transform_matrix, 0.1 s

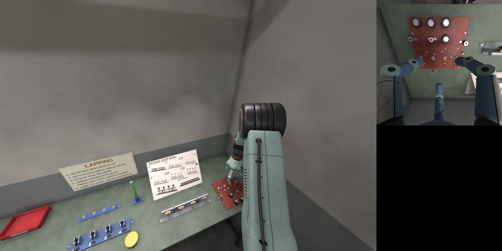R 272 -407 140, 0 0 -100, 76 65 0, 73, tips 0 -44 147, 38 22 147, -39 22 146. Base. Camera 41 151 800, 67 -56 -49, -64 -77 0
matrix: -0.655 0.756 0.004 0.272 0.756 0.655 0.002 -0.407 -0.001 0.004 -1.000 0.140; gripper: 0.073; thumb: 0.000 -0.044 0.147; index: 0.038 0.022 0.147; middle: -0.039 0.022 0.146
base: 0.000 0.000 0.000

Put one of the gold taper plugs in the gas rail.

matrix: -0.655 0.756 0.003 0.283 0.756 0.655 0.001 -0.377 -0.001 0.003 -1.000 0.143; gripper: 0.050; thumb: 0.000 -0.032 0.147; index: 0.029 0.016 0.146; middle: -0.029 0.017 0.146
